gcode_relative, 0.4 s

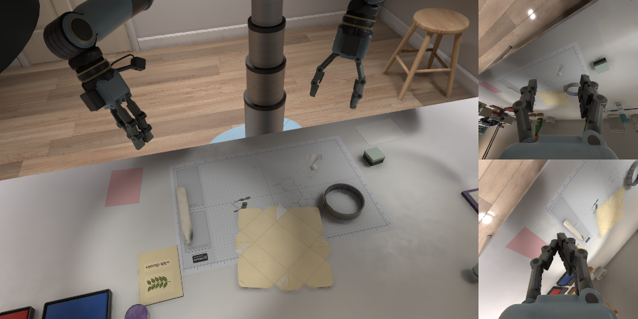R 617 54 111, 1 48 -88, -5 88 48, 0. L 305 343 127, 37 -1 -93, -23 97 -11, 74. Camera 918 511 580, -56 -39 -73, -54 84 -4

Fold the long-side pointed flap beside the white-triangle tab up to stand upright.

T1 G91 G1 X-22.0 Y13.4 Z-18.6 A8.1 B0.7 C2.0 S0.2
T2 G91 G1 X40.4 Y16.9 Z-18.6 A-3.1 B-1.5 C15.7 S74.0
